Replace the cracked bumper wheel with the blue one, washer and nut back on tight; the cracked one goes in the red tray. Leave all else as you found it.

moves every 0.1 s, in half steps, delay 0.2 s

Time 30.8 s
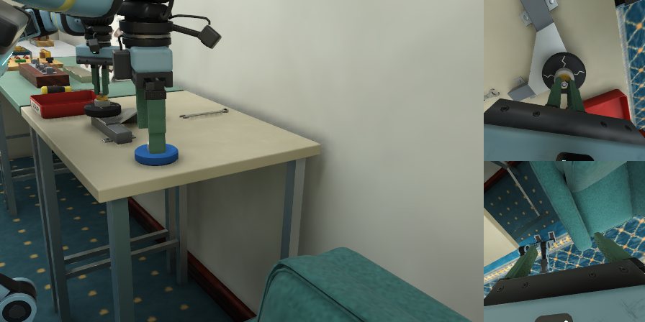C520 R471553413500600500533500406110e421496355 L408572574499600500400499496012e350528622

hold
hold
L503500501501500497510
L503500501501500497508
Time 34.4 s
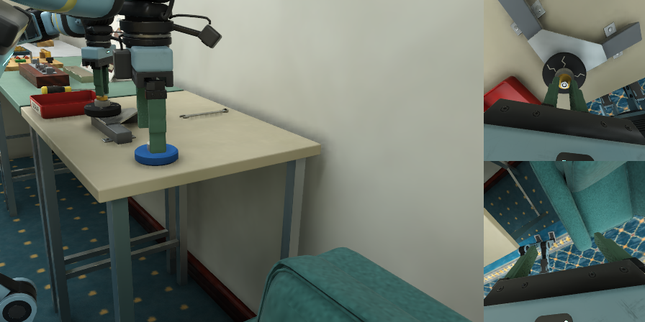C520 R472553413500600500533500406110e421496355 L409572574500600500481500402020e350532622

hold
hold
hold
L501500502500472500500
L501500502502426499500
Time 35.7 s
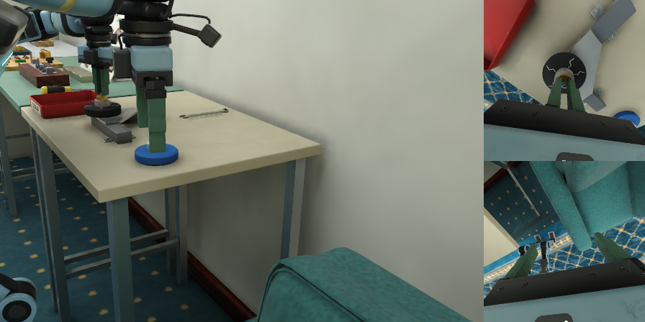C520 R471552413500600500533500406110e421496355 L408572574500600500595500470012e350531622

Re501500502 L504500498502384499500e500494500
L504500498499384498500
L504500498499384498500
L506500498501384497500
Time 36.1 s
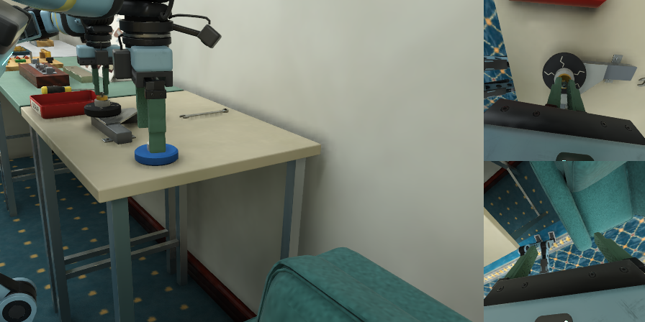C520 R471553413500600500533500406110e421496355 L408572574499600500585500553012e350530622

L506500498501384497500e503492501
L506500498501384497500
L506500499501386497500
L506500499501384497500
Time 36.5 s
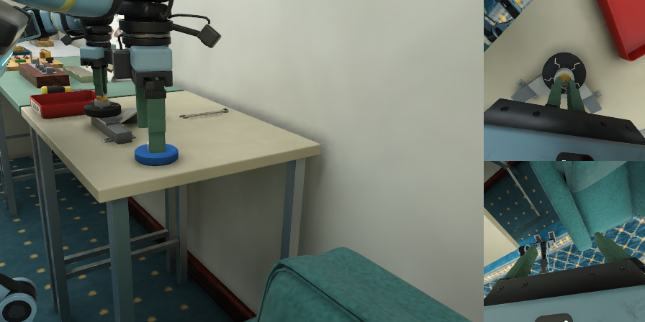C520 R471553413500600500533500406110e421496355 L408572574499600500513500599012e350530622

L506500499501384497500
L507500501501386497500e501494502
L507500501502384499500
L507500501502384499500
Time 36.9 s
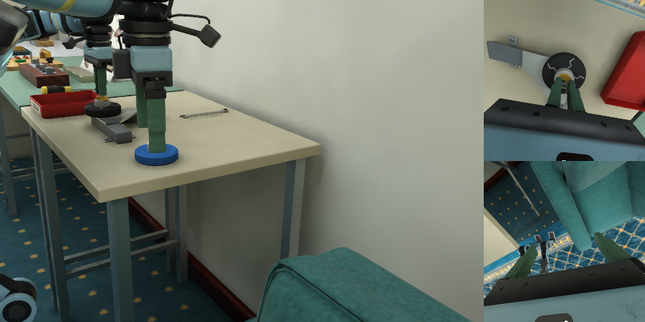C520 R471552413500600500533500406110e421496355 L408572574500600500425500566012e350529622

L505500502501384497500
L505500502501386497500e500494500
L505500502502410499500
L505500502502456499500
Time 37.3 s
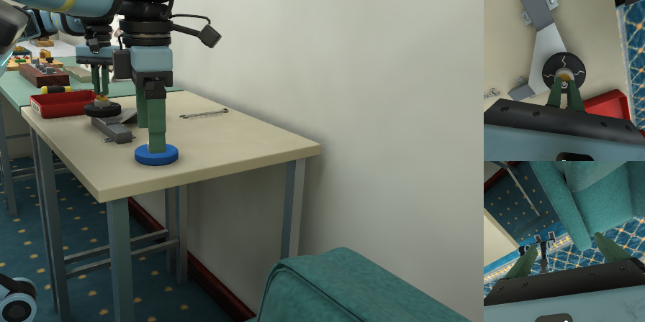C520 R471553413500600500533500406110e421496355 L408572574500600500400500497012e350529622

hold
hold
L503500501499500498510
L503500501499500498508
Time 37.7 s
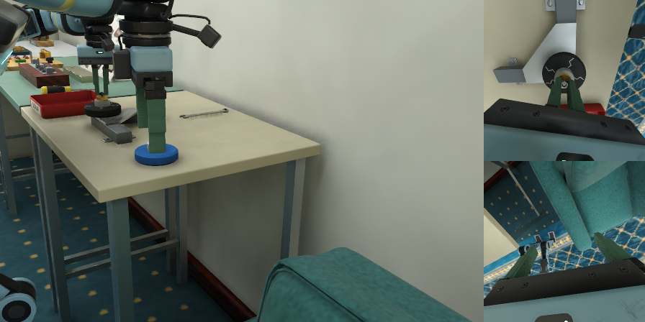C520 R471553413500600500533500406110e421496355 L408572574499600500406499467012e350528622

L503500501
hold
L500500500502508499500
L500500500500548500500
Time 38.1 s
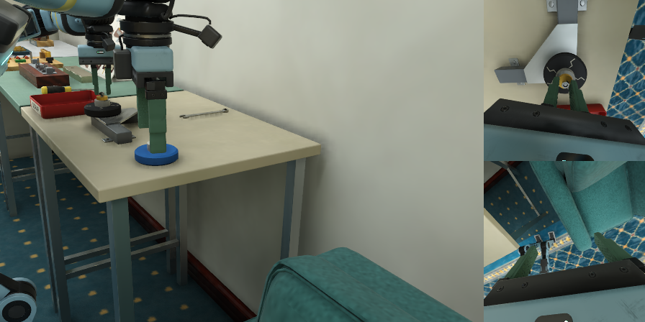C520 R472553413500600500533500406110e421496355 L409572574500600500406500467020e350528622

L500500500500592500500
Re498500501 L500500500500612500500e500498500
L500500500500616500500
L500498500500616500500
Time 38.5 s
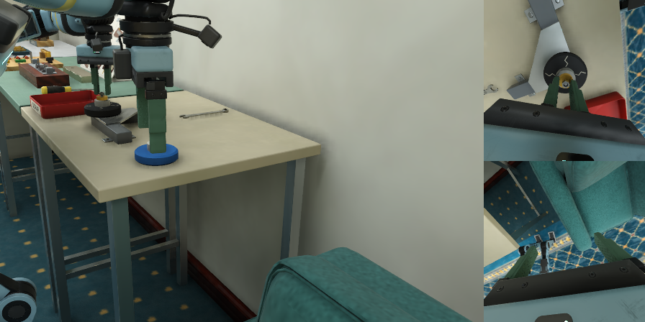C520 R472553413500600500533500406110e421496355 L409572574500600500401500512020e350529622

L500500500500616500500
L500500500500616500500e501500502
L500500500500614500500
L500500500500616500500
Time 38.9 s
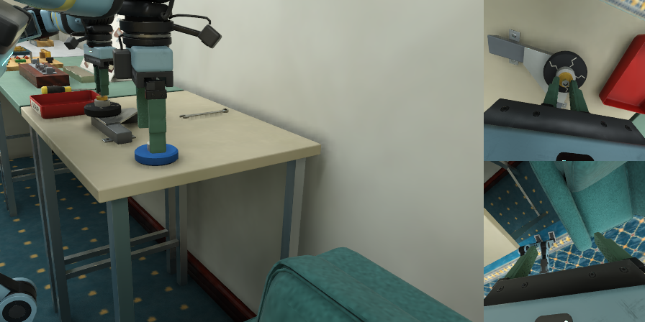C520 R472553413500600500533500406110e421496355 L409572574500600500446500584020e350529622

L498500501498616501500
L498500501498616501500e498498501
L500500500500614500500
L500500500500616500500
